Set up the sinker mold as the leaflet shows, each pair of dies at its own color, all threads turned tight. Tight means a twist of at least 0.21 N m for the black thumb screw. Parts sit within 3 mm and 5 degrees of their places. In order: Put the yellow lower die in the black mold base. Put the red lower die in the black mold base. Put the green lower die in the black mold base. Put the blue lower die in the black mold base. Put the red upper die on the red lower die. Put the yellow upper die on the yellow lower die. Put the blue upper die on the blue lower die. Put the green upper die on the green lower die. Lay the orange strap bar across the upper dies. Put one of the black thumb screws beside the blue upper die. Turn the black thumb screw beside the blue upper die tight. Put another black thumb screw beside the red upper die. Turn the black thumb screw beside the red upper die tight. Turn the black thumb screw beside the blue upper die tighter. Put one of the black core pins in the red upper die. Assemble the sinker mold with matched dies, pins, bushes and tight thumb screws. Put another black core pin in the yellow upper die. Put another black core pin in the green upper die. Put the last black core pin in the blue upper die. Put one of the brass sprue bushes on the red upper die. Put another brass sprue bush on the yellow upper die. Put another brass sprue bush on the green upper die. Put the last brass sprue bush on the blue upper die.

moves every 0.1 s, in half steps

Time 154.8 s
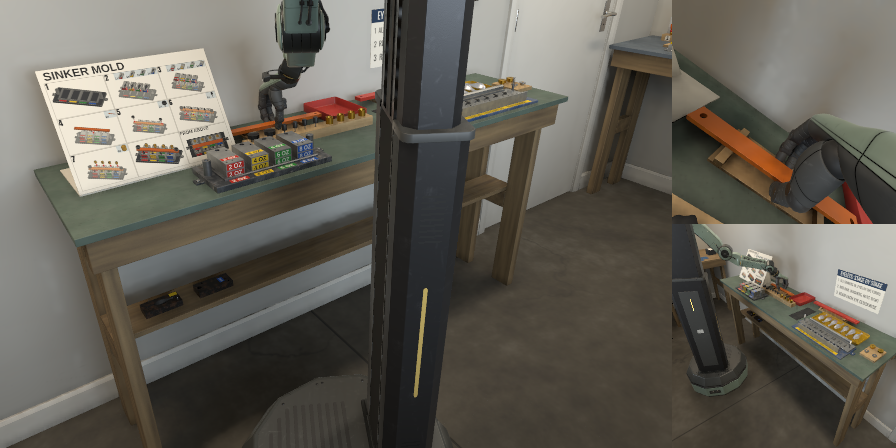C529 R453630644498600502443497582027t519534648i531579650m508579650r487548579e483545540

Rt500502500i500499500m500498500
Rt501511496i499495498m500495497r500500498
R501502497t503524491i498490496m499490494r500500496
Rt504531488i498485495m499485493
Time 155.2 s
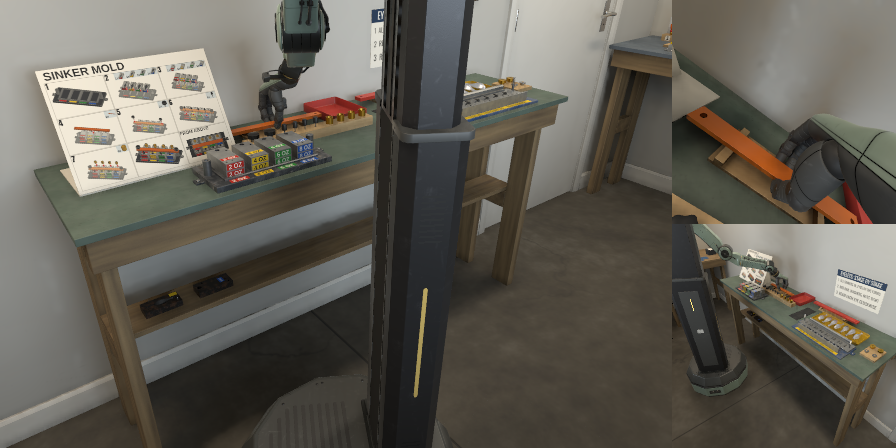C529 R453630644498600502443497582023t520536648i530578649m508578649r487548578e483545540

Rr500500496
Rt503530489i498483495m499484494r500500497
Rr500500497
Rr500501497
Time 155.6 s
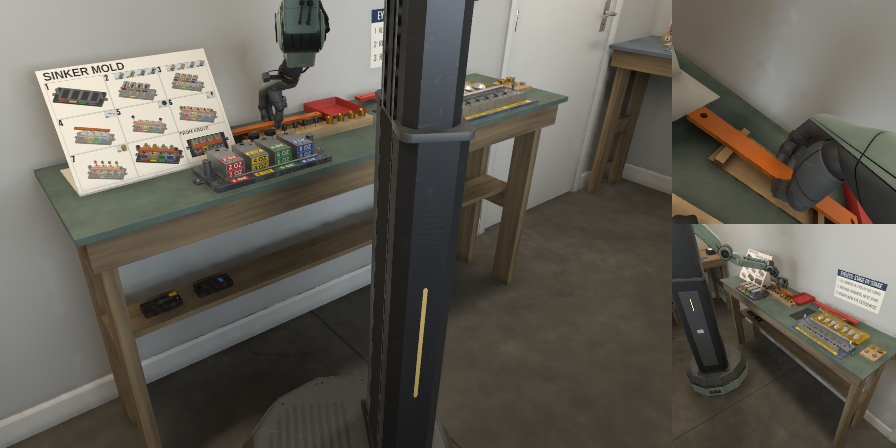C529 R453630644498600502443497582022t519537648i530577650m507577649r487548573e483545540

R500496500r500501497
R502476499
R503454497r500501497
R513440485
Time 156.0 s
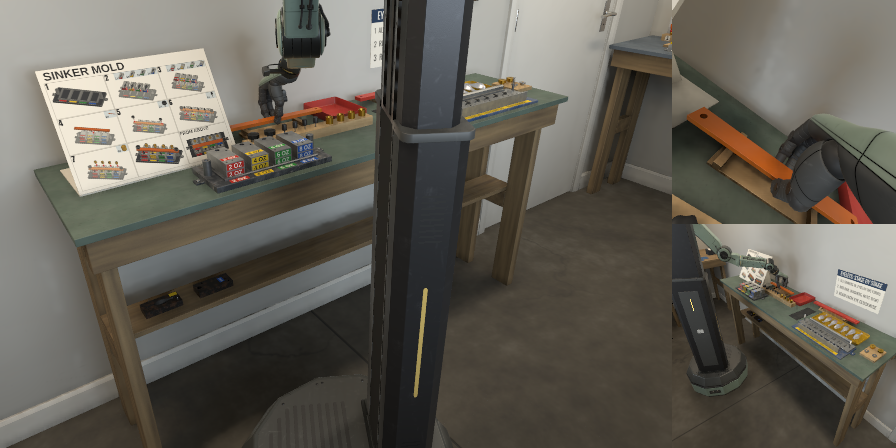C529 R454624643498600502443497582022t519536648i530577650m507577649r487550569e483547537

R523436468
R533448452r500502499
R546470436
R557490422500500500500
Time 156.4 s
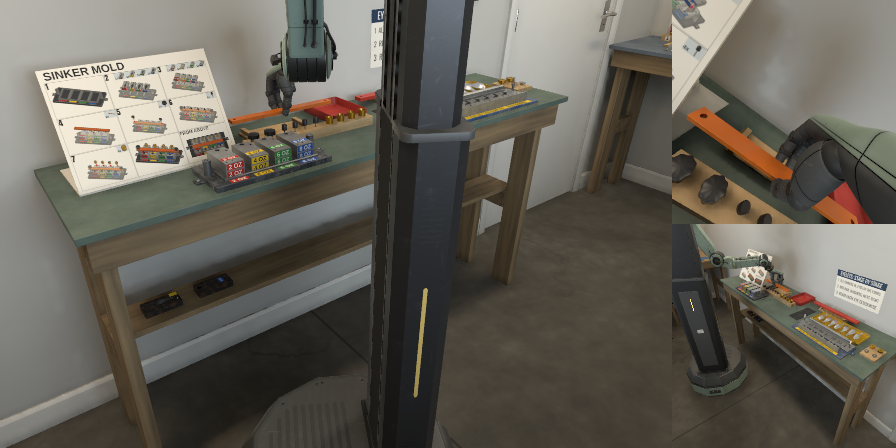C529 R463616631498600503443497582022t519536648i530577650m507577649r487552568e486556524

R557494417
R552494415
R542494409501500502500
R525490403502500504500
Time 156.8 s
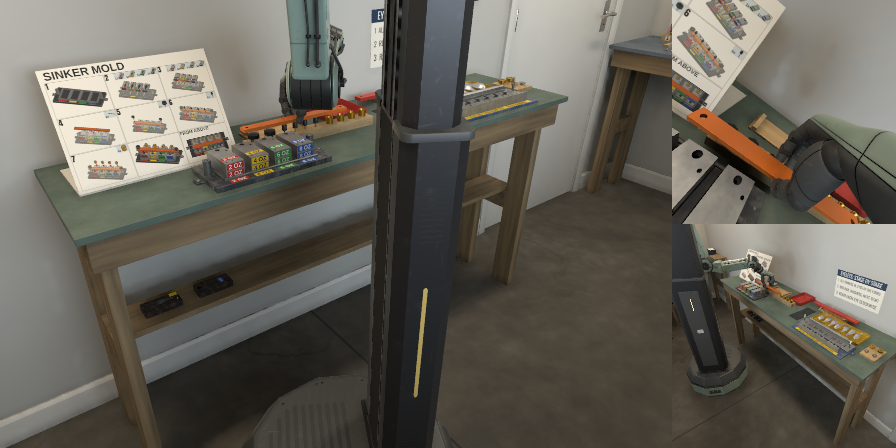C529 R473616611497600504444495582022t519536648i530577650m507577649r487552568e490564504

R503488400503498503500
R479484404506498504500
R456482412507498506500
R440480420507498506500
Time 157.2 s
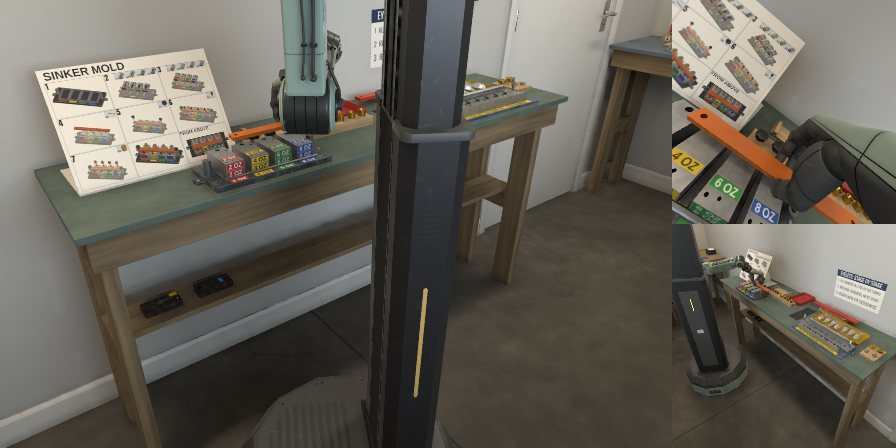C529 R467613591494599509443489581022t519536648i530577650m507577649r487552568e488568481

R431482426507498506500
R435484433507498506500
R449488446505498506500
R466494463502498505500
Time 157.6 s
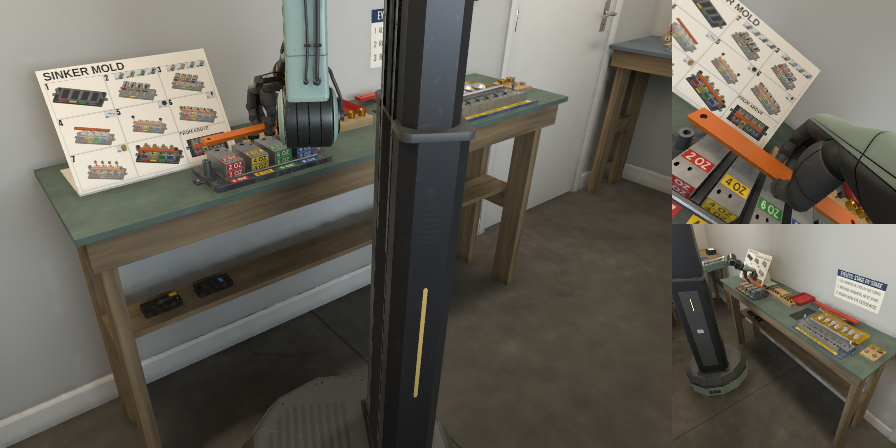C529 R454610578490599514443483580022t519536648i530577650m507577649r487552568e489568464

R483504481502498504500
R493510494
R499508498
R500502500
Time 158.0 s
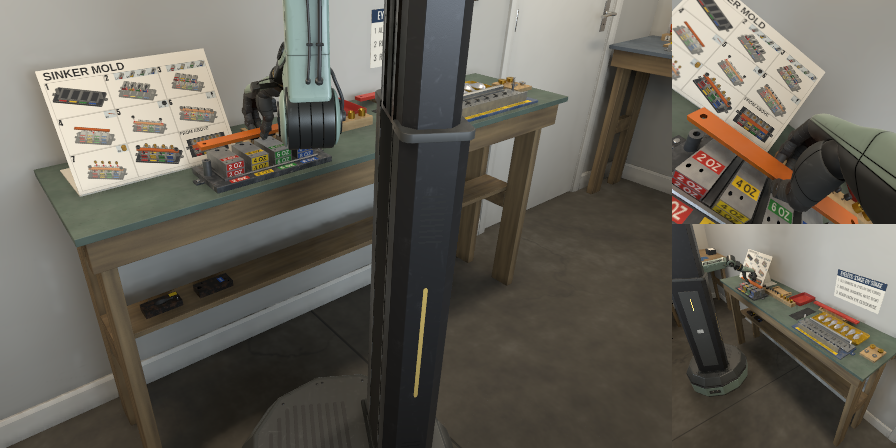C529 R452613576489598514442482580022t519536648i530577650m507577649r487552568e490568462

hold
hold
hold
hold
hold
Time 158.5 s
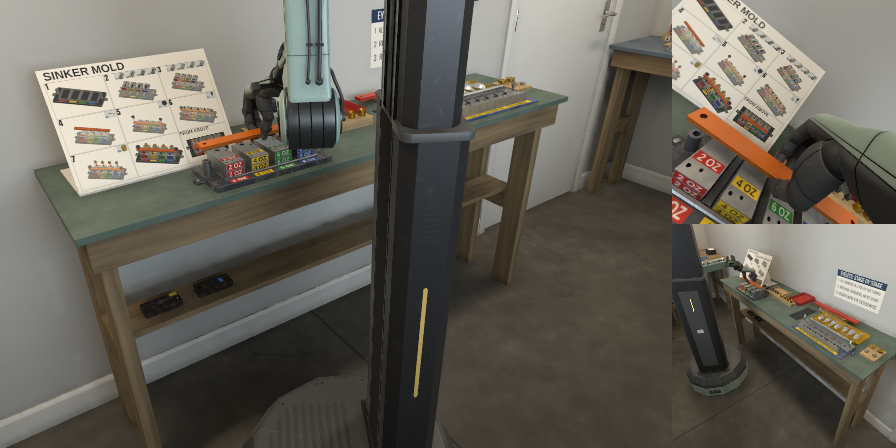C529 R452613577489598514442482580022t519536648i530577650m507577649r487552568e490568462

R501506497
R501518497
R499522498
R499518498502500499500
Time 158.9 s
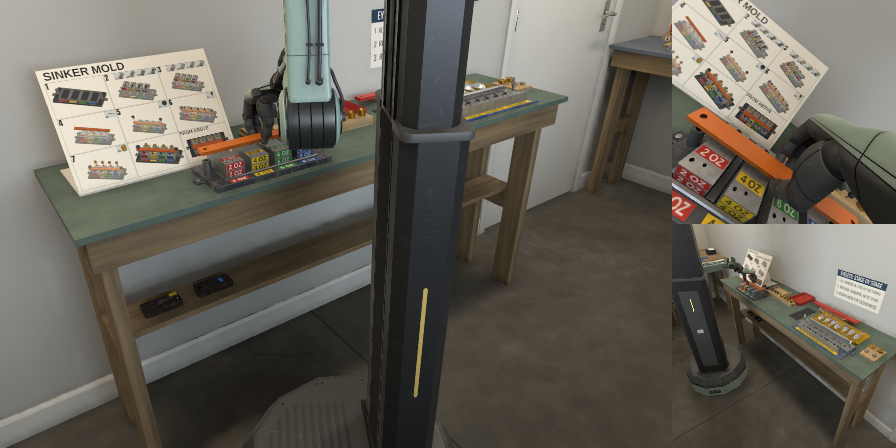C529 R452617576489598514442482580022t519536648i530577650m507577649r487552568e490568462

R499512498
R499508498
R500504500
R502504499
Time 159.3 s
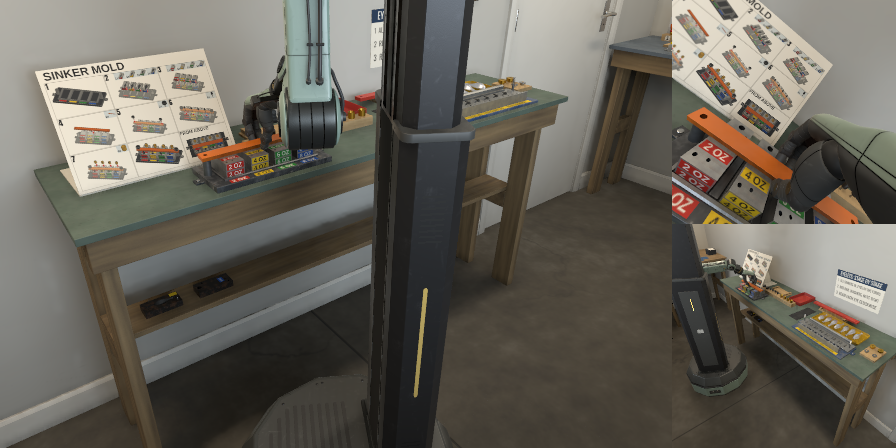C529 R452620576490598515442482579022t519536648i530577650m507577649r487552568e490568461

hold
hold
hold
R500500500t501516495i499492497m500492497
R500498500t499500500i500499500m500499500
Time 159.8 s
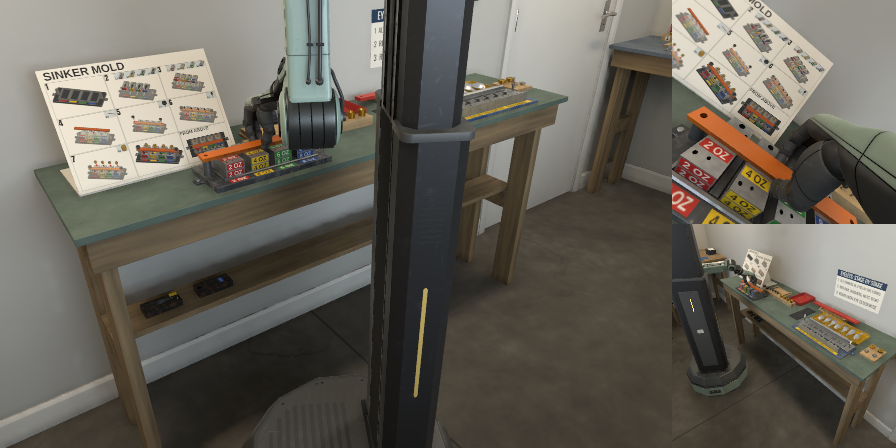C529 R452621576490598515442482579022t519536648i530577650m507577649r487552568e490568461

Rt500499500i500501500m500501500
hold
Rt501500500i500501500m500501500
R501498497i500501500m500501500
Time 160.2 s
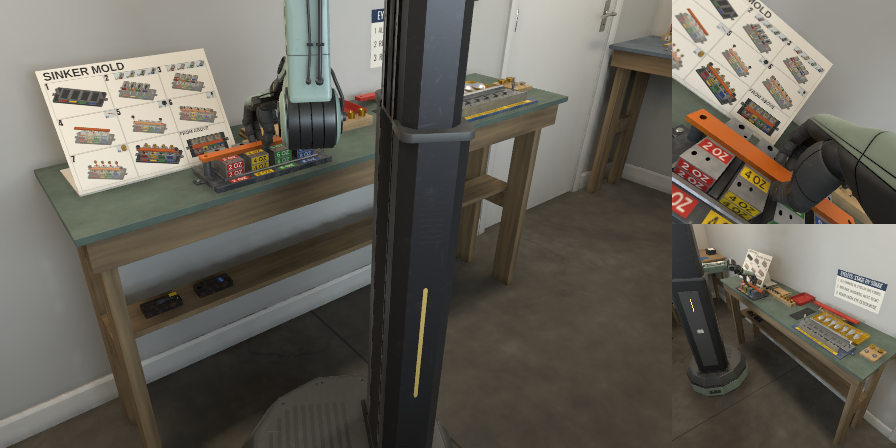C529 R452620577490598515442482579027t519533648i530579650m507579650r487552568e490568461

R499480498t500496500i500505500m500505500r500500501
R500464504t500491500i500509500m500508500r500498505
R503466531497494497500t500489500i500511500m500511500r500497508
R506478561494486496500t500490500i500509500m501509500r500497508
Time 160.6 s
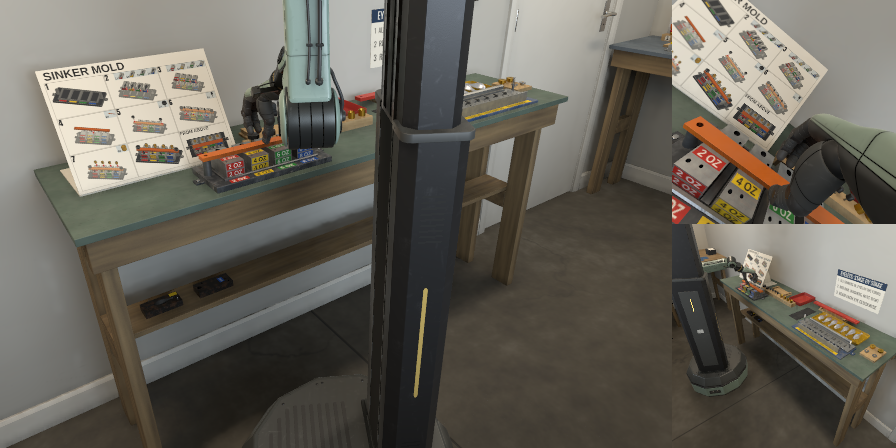C529 R452615577490598515441482579039t519528648i531585650m507585650r487551571e489568465

R506494583493482494500r500499506
R508508591491482491500r500499504
R508510591490482492500m500501500
R506508587492482493500
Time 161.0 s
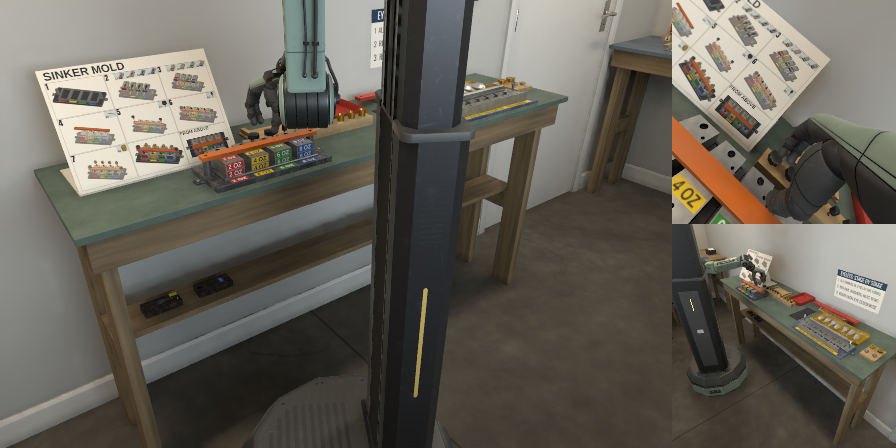C529 R454615595494600508431490571053t519520648i531592650m508592650r487548579e487567491

R507506574495484494500r500500501
R506506557496488495500
R503506536497492497500
R502506519499496498500
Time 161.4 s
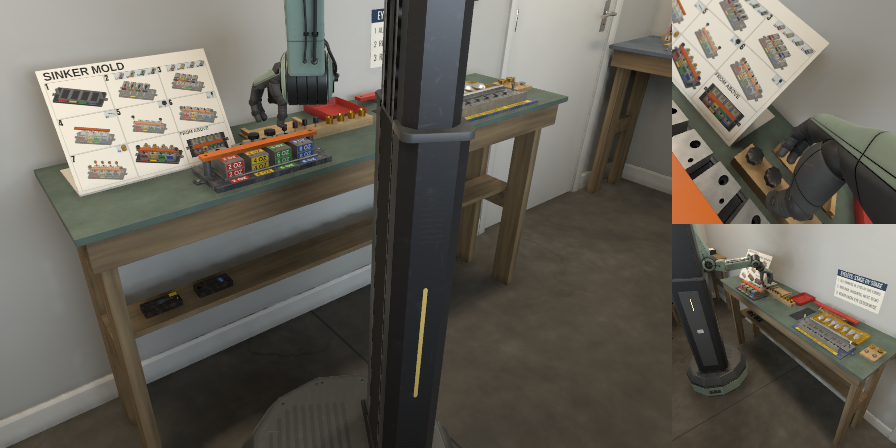C529 R455617611497600501422497563054t519520648i531592650m508593650r487548580e487563509

R501506506
R500504500
R499502498
hold
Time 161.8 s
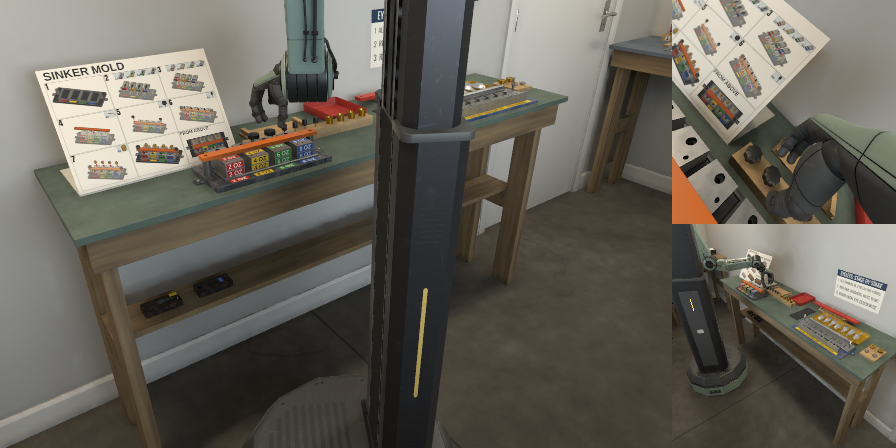C529 R455618612498600502422497563054t519520648i531592650m508593650r487548580e487562510

hold
hold
hold
R496514502t500503500i500497500m500496500
R492530501t501507500i500493500m500493500
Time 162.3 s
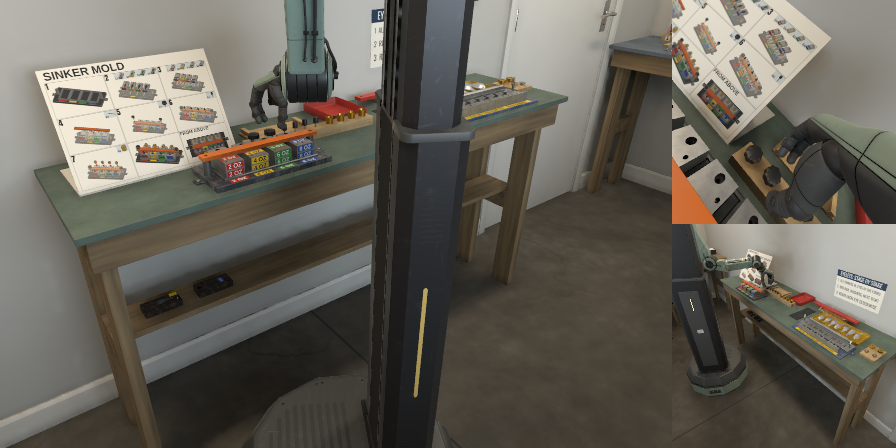C529 R455618612498600502422497563054t519520648i531592650m508593650r487548580e487562510

R494534501t500510500i500490500m500490500
R498530501t500511500i500489500m500489500
R500516500t500510500i500489500m500489500
R500504500t500508500i500495500m500495500
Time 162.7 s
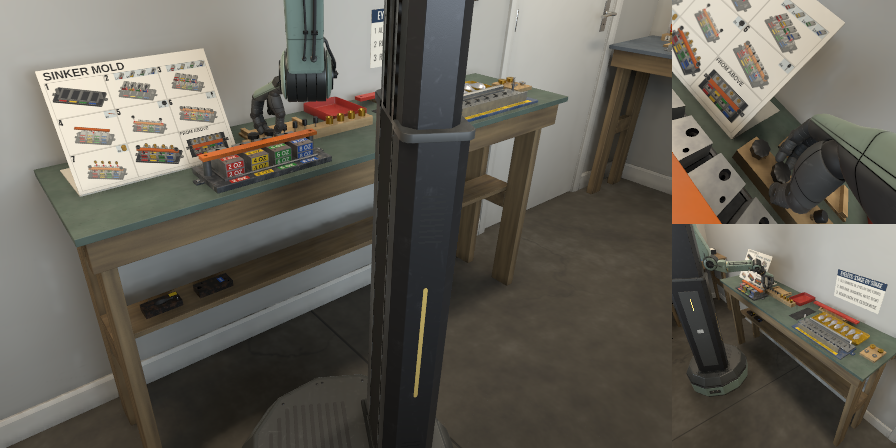C529 R454625612498600502422497563028t519532648i531579650m508579650r487548580e486562510

Rt500498500m500496500
Rt501509497i499494498m500495497r500500498
Rt502522493i498488496m499489495r500500496
Rt503525492i498488496m499489495
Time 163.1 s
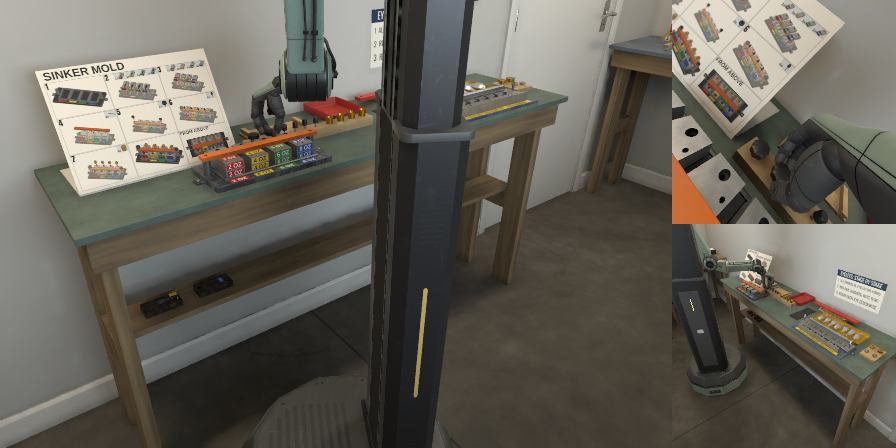C529 R454625612498600502422497563024t520534648i530577650m508576649r487548578e486562510

Rt502523493r500500496
R500494500i499488497r500500497
R500478500r500500497
R502458499500498500500t502523493i499487496m500489496r500501497
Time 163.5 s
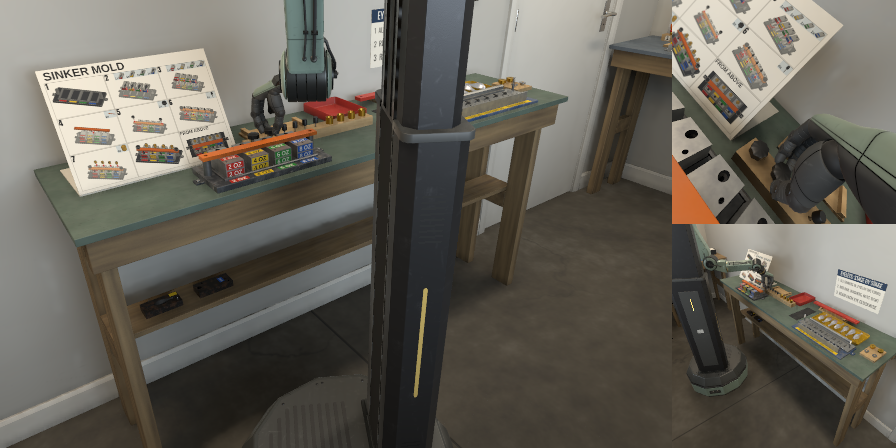C529 R454623612498600502422497563022t519535648i531577650m507575649r487548574e486562510

R512440492500494500500
R524432485500488500500m500490496r500501497
R542444477500478500500t503526492i497486496m500489496r500501497
R554462469497470499500t503528490i497486495m500488495r500501497
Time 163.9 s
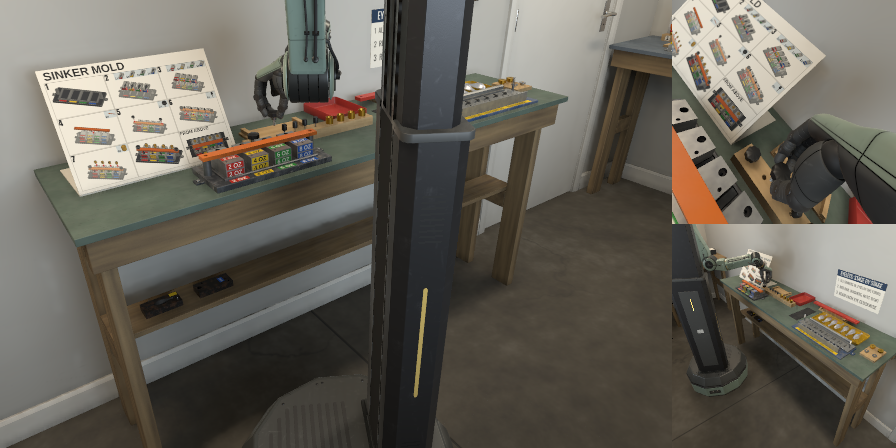C529 R458611610497600503418496557022t519534648i531576650m508575649r487549571e488562510

R560480467497468499500t503527491r500501498
R560490468498466501500t502526491m500488495r500502498
R560496467498466501500t502525492i498486496m500489496
R558496467497468499500t502524492
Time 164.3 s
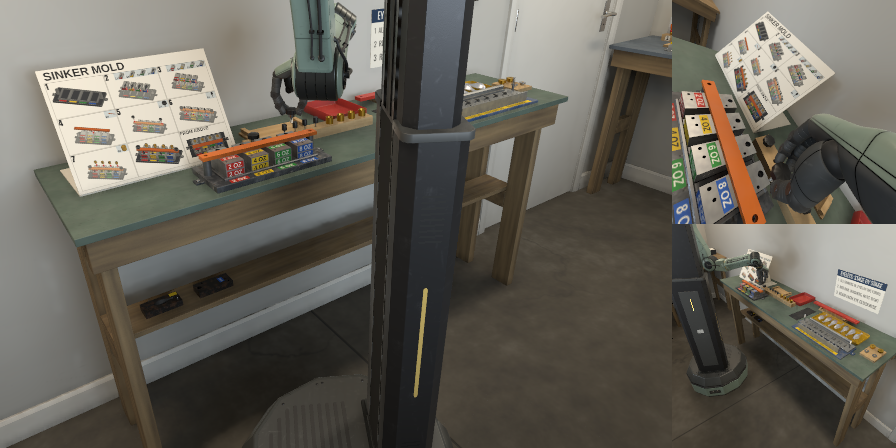C529 R472607602497600502405496532022t519535648i531577650m508575649r487552567e493562511

R551496473497472499500t502523493i498487496
R538500478497478499500t502522493m499490496
R521508488500488500500t502521493i498488496
R509514496500496500500t502520494m499491496
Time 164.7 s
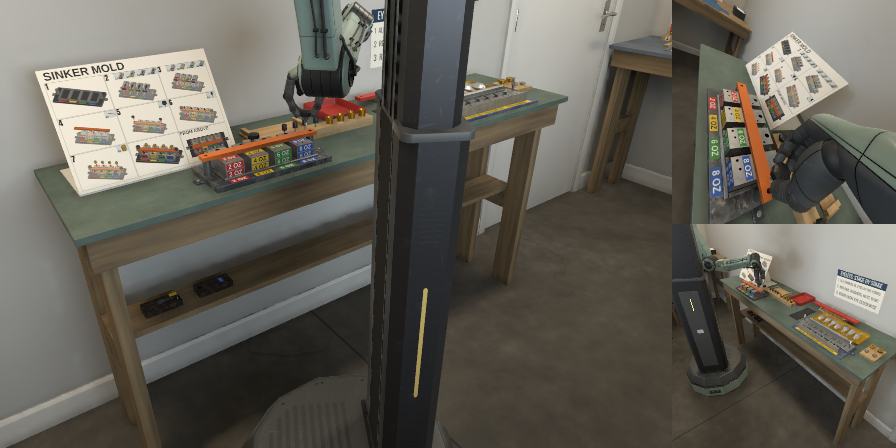C529 R481607597497600501401497516022t519535648i531577650m508575650r487552567e496561513

R501512497
R500506500t502521494
R500502500499500498500
hold
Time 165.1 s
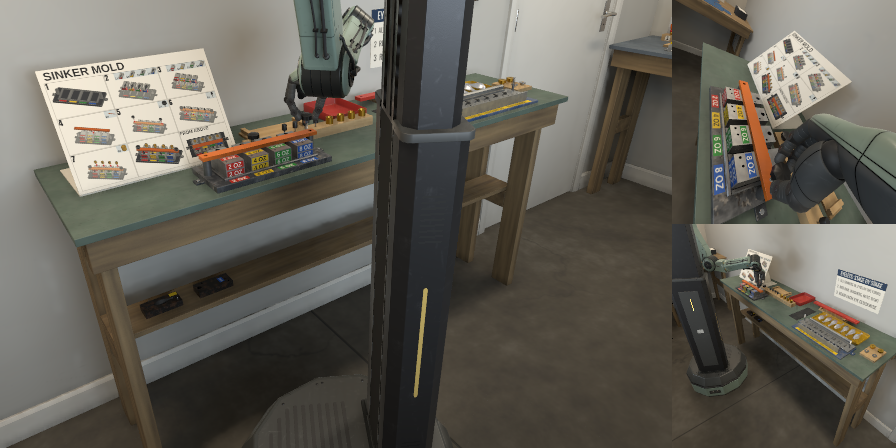C529 R481609597497600500401497516022t519534648i531577650m507575649r487552567e496561513

hold
hold
hold
R506504508
R511508515
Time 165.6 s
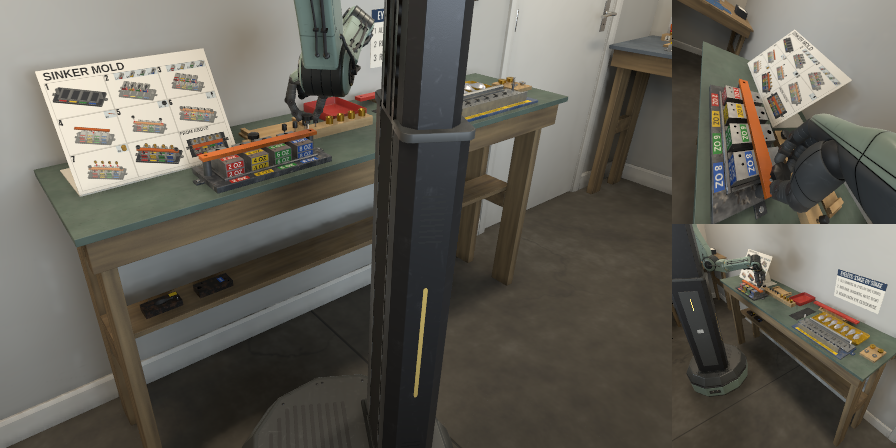C529 R482610598498600501401498516022t519534648i531577650m507575649r487552567e496561514

R509508511
R507510506
R503510501
R500508500
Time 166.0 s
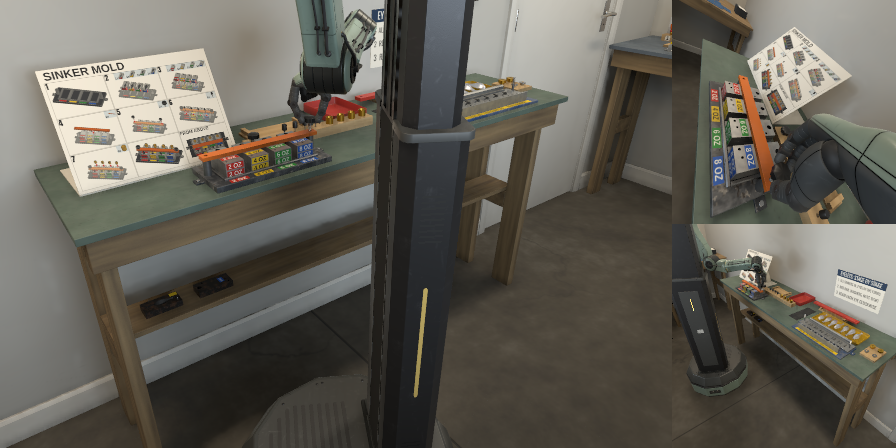C529 R483612599497600500401497516022t519534648i531577650m507575649r487552567e497560516

hold
R500502500
hold
hold
R499502498
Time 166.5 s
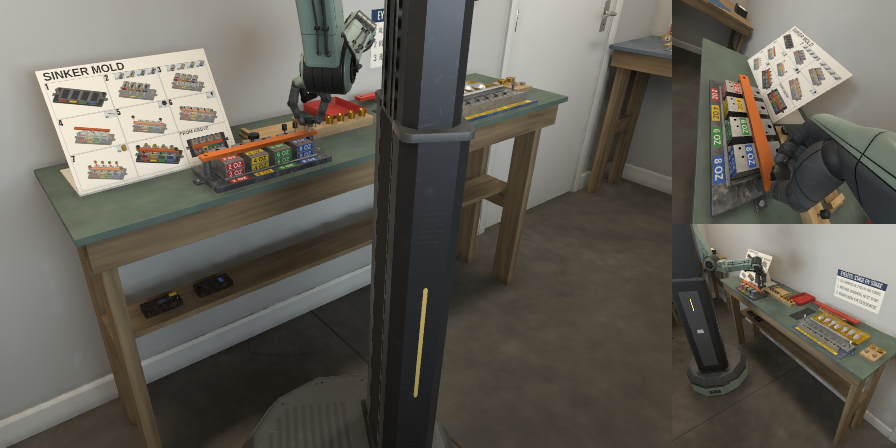C529 R483612599498600500401498516022t519534648i531577650m507575649r487552567e497560515

R497506499
R497508499
R500508500500504500500
R500506500500528500500
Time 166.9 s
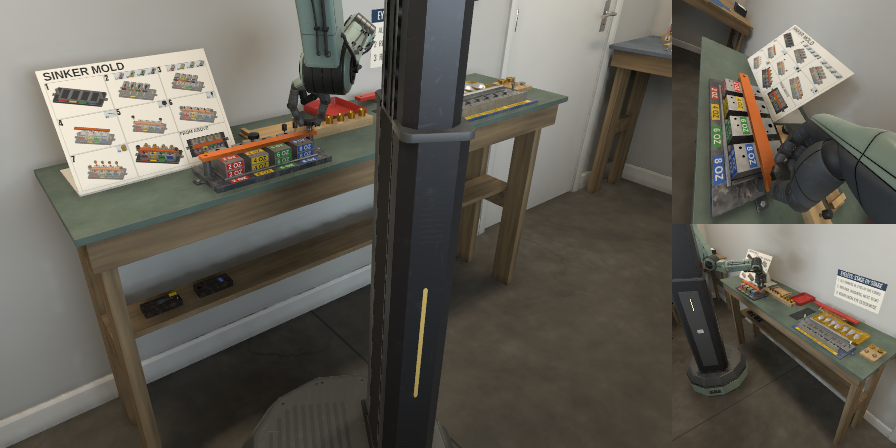C529 R483614599498600500402498517022t519534648i531577650m507575649r487552567e497560515

R499502498500554500500
R501498497503566501500
R501500497503568501500t502522493i497487496
R502500499500568500500
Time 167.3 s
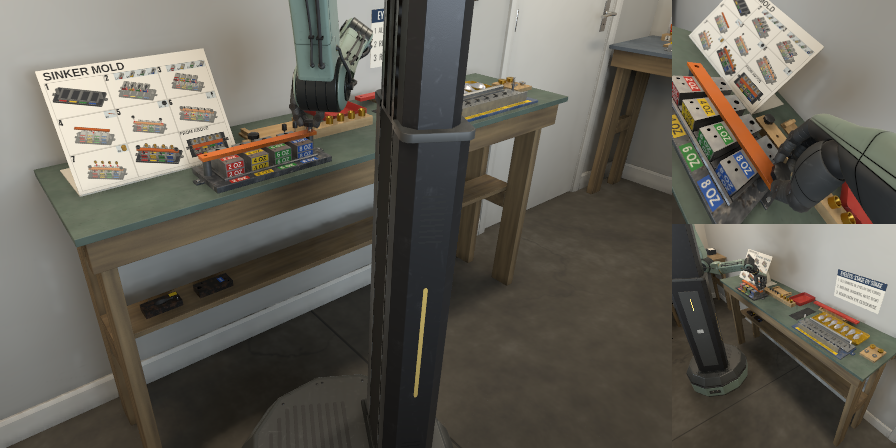C529 R483614599498600501416497554022t519535648i531577650m507576649r487552567e494565501

R500500500500564500500
R500498500502540499500
Rt503523493i498486496m500490497
hold
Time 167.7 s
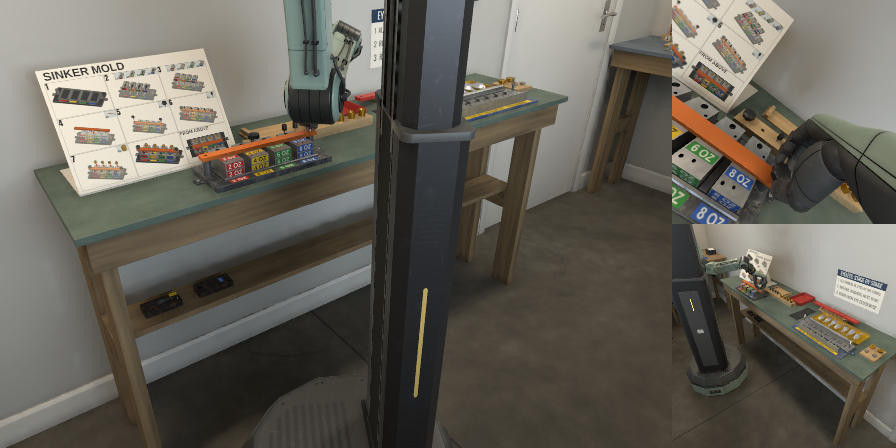C529 R483614599498600502442497581022t519535648i530577650m507576649r487552567e491567492

hold
Rt502512497i499493498m500495498
Rt499500500i499500500m500500499
Ri500501500m500501500
Rt500499500
Ri500501500m500501500
Rt500499500m500501500
Rt500496499i500505499m500506499r500500501
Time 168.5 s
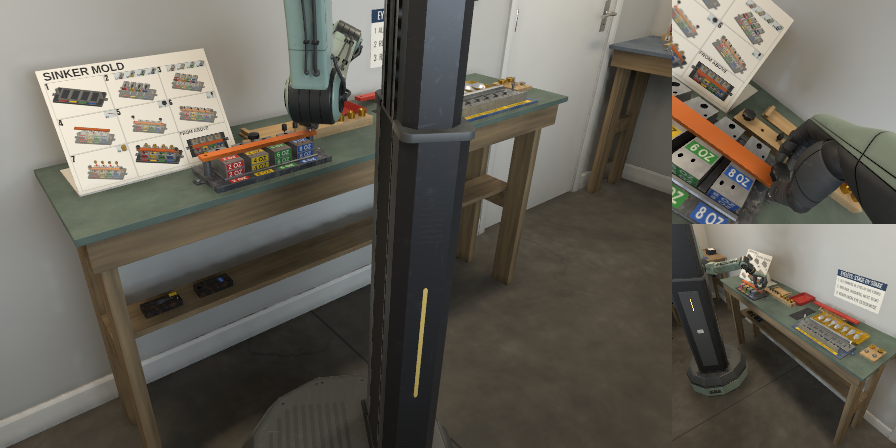C529 R483614599498600502441497581027t519533648i531580650m507577650r487552567e491567492

Rt500491500i500508500m500509500r500498505
Rt501493500i500506500r500499506
Rt501497501r500499506
Rm501501500r500499506
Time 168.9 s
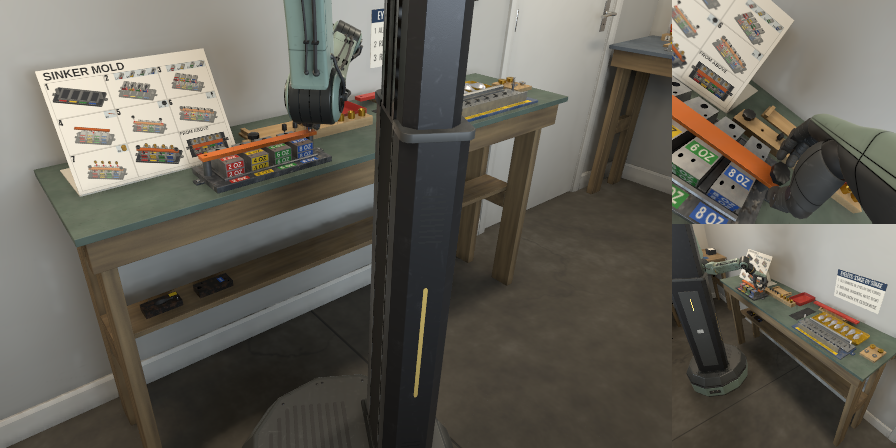C529 R483614599498600502441497581042t519525648i531586650m507586650r487550572e491567492

Rr500499506
R497500503r500498505
R492498510
R483498510
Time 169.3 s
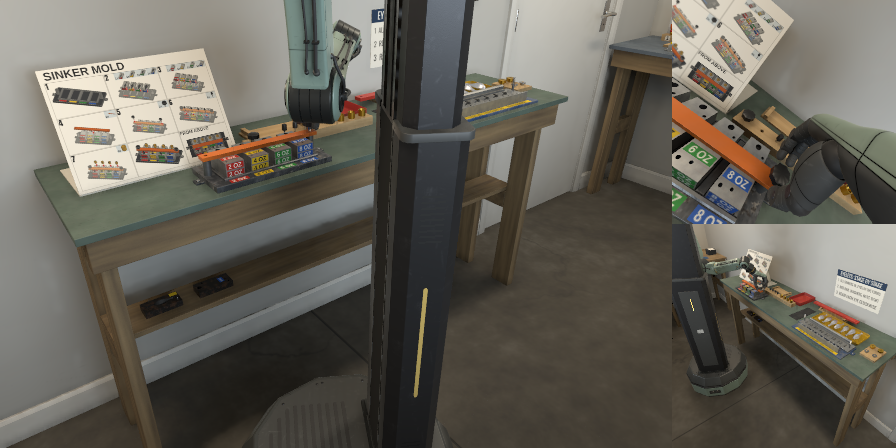C529 R482614600498600502441497581041t519526649i531586650m508586650r487548579e491567493

R470500502500498500500
R464500503500496500500
R464500516500496500500
R470500531501496502500t501507499
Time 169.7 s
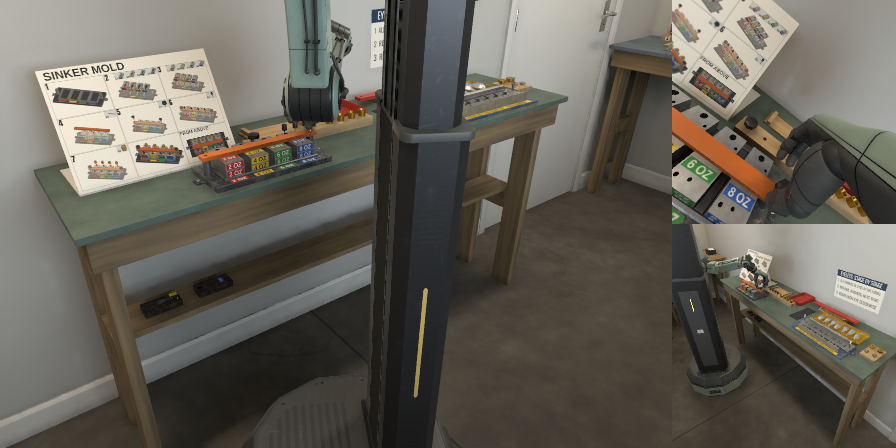C529 R475614601499600502440498580049t521519649i531586650m508586650r487548580e490567495

R483500540501496502500t499510499
R502500543502496499500t496511499
R523500536502496499500t493508499
R537500519500494500500t492503499
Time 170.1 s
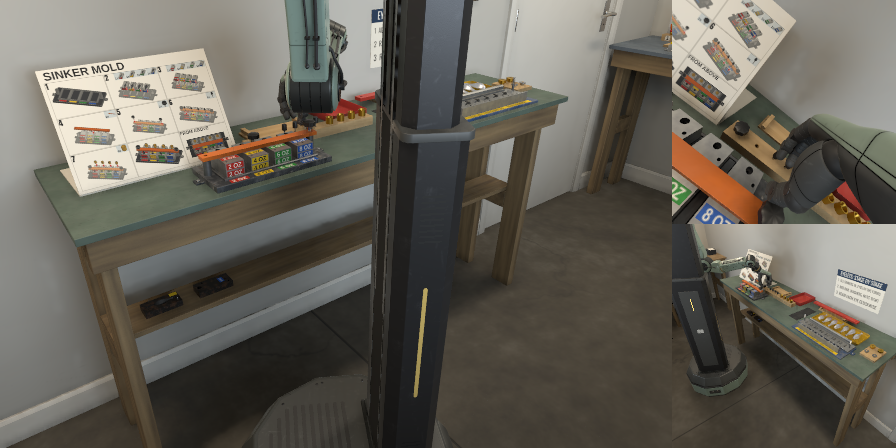C529 R474614609498600502438498578035t524532648i531586650m508586650r487548580e491565502

R541500499t493498500
R537502481503496501500t494494500
R529502467500494500500t496491501
R515502460500494500500t499490501
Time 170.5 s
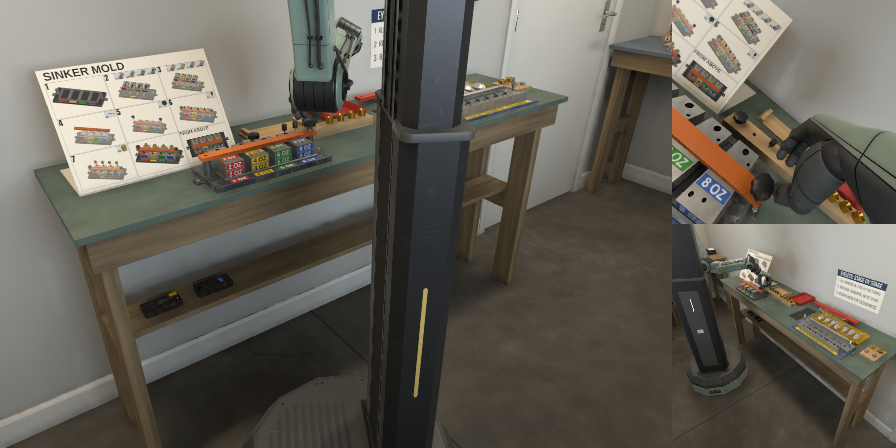C529 R482614607498600502435497576035t514533647i531586650m508586650r487548580e493565502

R497502460500496500500t503490502
R480502465500496500500t505493501
R469500479500496500500t506497501
R465502496498496501500
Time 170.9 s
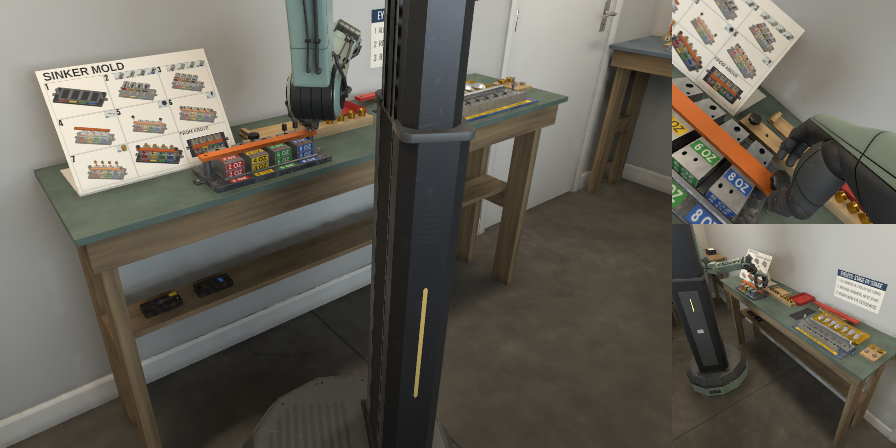C529 R479614600498600503432497574046t517521649i531586650m508586650r487548580e491567495

R465500514500496500500t504502500
R471500528500496500500t503505500
R481500537500496500500t500509499
R498500540500496500500t497511499
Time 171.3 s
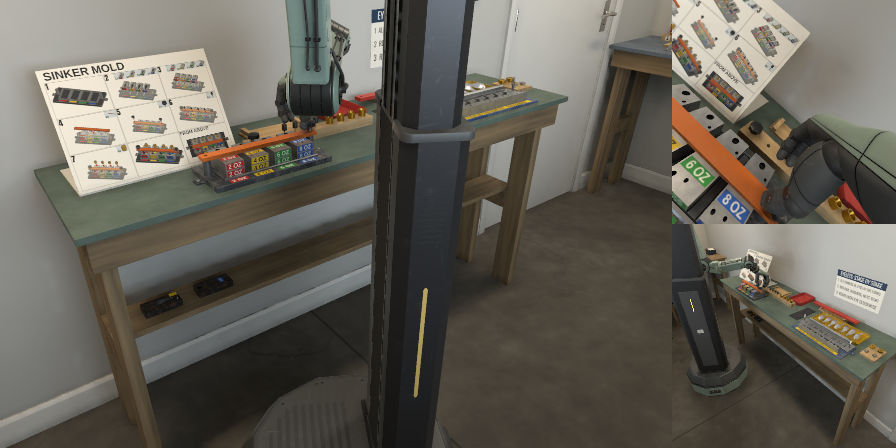C529 R473614603498600502430497572050t525517649i531586650m508586650r487548580e490565500

R515498537502496499500t493510499
R534500526502496499500t490505499
R545502508501494502500t489500500
R543502487t491495501
